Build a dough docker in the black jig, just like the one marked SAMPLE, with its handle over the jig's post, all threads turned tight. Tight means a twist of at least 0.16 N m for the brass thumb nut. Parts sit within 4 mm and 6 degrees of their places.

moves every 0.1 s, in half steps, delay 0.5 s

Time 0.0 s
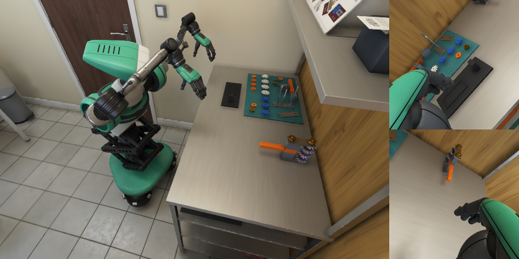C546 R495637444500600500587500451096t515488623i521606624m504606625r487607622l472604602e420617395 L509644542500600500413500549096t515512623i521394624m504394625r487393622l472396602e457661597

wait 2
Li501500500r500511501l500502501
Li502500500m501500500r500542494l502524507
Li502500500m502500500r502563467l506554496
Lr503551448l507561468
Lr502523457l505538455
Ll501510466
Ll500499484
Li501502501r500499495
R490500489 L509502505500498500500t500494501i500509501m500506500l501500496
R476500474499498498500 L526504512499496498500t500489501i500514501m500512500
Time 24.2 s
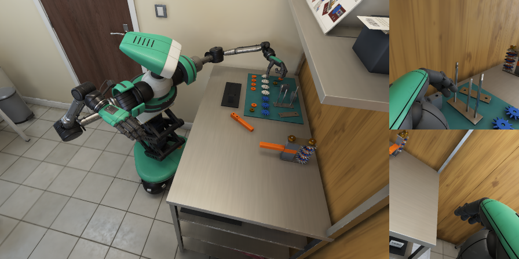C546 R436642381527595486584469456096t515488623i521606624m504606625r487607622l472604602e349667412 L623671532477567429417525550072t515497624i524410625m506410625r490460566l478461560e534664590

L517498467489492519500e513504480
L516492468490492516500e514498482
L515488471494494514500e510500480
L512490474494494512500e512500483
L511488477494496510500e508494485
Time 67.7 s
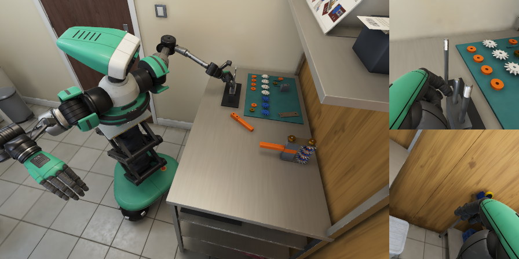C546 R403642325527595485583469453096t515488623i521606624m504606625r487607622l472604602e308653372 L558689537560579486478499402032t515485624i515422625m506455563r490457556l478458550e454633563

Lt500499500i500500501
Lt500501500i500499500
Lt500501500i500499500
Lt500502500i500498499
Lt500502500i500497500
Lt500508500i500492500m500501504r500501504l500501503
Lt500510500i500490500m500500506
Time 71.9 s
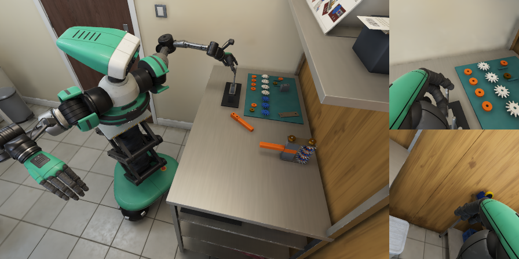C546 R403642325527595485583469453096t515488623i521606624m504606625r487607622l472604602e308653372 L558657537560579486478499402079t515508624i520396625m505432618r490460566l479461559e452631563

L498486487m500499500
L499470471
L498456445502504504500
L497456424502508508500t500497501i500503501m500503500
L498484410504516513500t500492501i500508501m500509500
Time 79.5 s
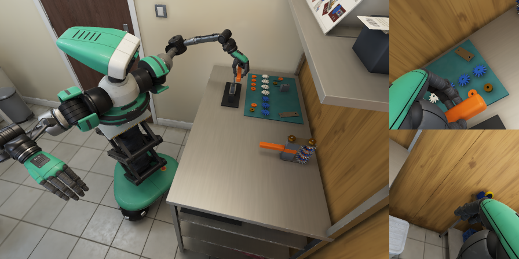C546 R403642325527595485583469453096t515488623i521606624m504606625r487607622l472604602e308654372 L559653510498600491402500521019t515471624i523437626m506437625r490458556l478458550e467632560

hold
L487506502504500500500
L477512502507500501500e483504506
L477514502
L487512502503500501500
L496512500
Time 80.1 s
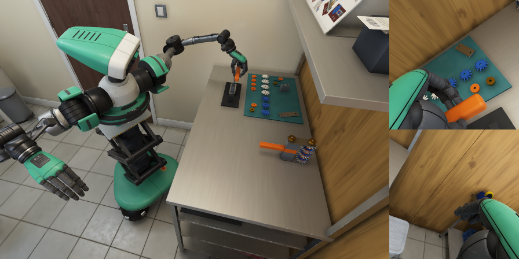C546 R403642325527595485583469453096t515488623i521606624m504606625r487607622l472604602e308654372 L558655513498600492402500521019t515471624i523437626m506437625r490458556l478458550e465632561

L500512500
L500512500
L498512501
hold
L500502500t501481494r499499500
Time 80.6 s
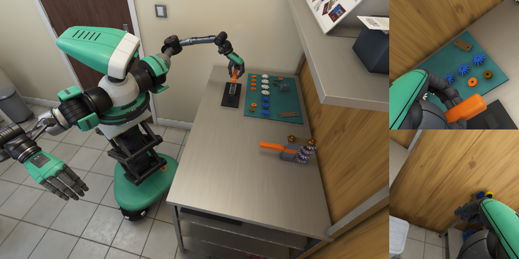C546 R403642325527595485583469453096t515488623i521606624m504606625r487607622l472604602e308653372 L554658513498600495402499521019t515471624i523437626m506437625r490458556l478458550e462633562

hold
hold
L500510500
L500520500
L500522500
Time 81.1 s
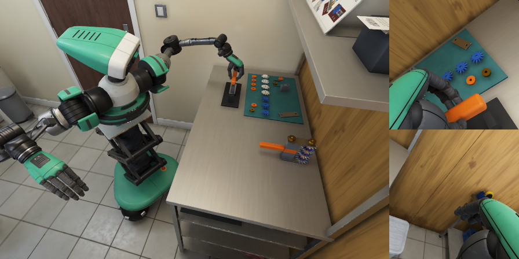C546 R403642325527595485583469453096t515488623i521606624m504606625r487607622l472604602e308653372 L554661513498600495402499521019t515471624i523437626m506437625r490458556l478458550e461633562

L500516500
L500512500
L500510500
L498510501
L498512501
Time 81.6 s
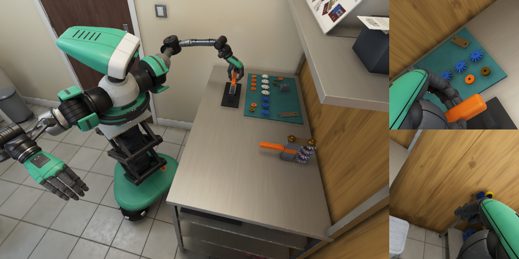C546 R403642325527595485583469453096t515488623i521606624m504606625r487607622l472604602e308653372 L554664513497600495402499521019t515471624i523437626m506437625r490457556l478458550e461633562

hold
hold
hold
hold
hold
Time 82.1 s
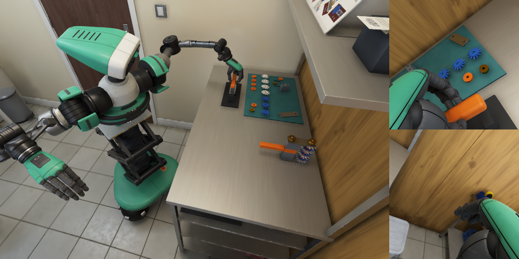C546 R403642325527595485583469453096t515488623i521606624m504606625r487607622l472604602e308653372 L554667513497600495402499521019t515471624i523437626m506437625r490457556l478458550e460633562

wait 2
L500516500
L500536500
L501554502e494508501
L500560500e494508501
L500552500e496506502
L501536502
L501516502
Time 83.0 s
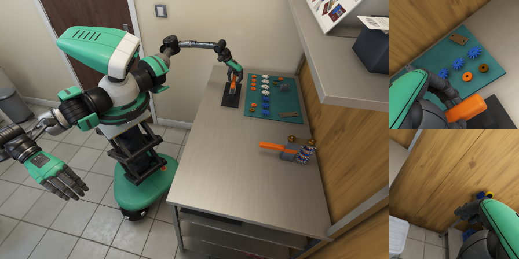C546 R403642325527595485583469453096t515488623i521606624m504606625r487607622l472604602e308653372 L554670513497600495402499521019t515471624i523437626m506437625r490457556l478458550e459633562

L498506501
L500500500
hold
hold
hold
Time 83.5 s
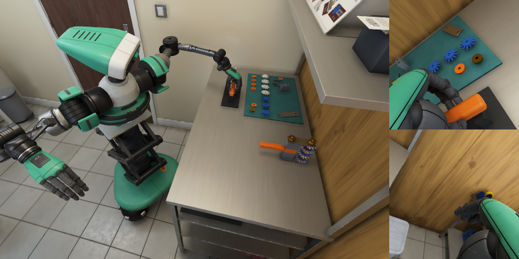C546 R403642325527595485583469453096t515488623i521606624m504606625r487607622l472604602e308653372 L554682513498600495402499521019t515471624i523437626m506437625r490457556l478458550e458634563

Lt500490497i500505498m500505498
Lt500501500i500501500m500501500
Li500499500m500499500
Lt500501500i500498500m500498500
Lt500501500i500497500m500497500
Lt500502500i500497500m500497500
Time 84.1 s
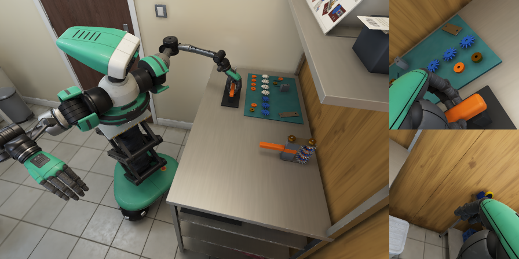C546 R403642325527595485583469453096t515488623i521606624m504606625r487607622l472604602e308653372 L554683513498600495402499521019t515471624i523437626m506437625r490457556l478458550e458634563

Lt500507500i500491500m500492500r500502503l500502503
Lt500509500i500489500m500490500r501503504l500501503
Lt500507500r500502506l501502506
Li500496500l501501503
Lr500500503
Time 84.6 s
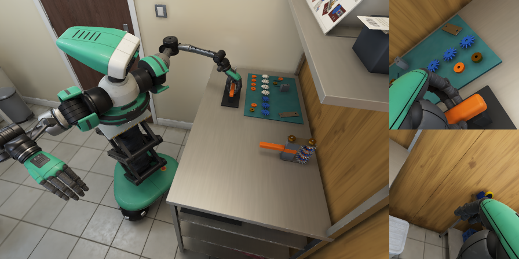C546 R403642325527595485583469453096t515488623i521606624m504606625r487607622l472604602e308653372 L554683513498600495402499521025t515474624i524434626m506434626r490457556l478458550e458634563

Lr500500502l500500502
L500494500r500500502l500500503
L500482500r500500502l500500502
L500472500r500500502l500500502
L500468500l501500501
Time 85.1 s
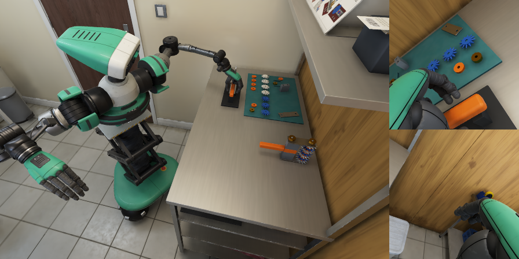C546 R403642325527595485583469453096t515488623i521606624m504606625r487607622l472604602e308653372 L554683513498600495402499521044t515483624i524424626m506424626r490460563l478460556e458634563

L500476500
L500488500
hold
hold
Li500499500m500500499
Lt500507501i498491501m499510495
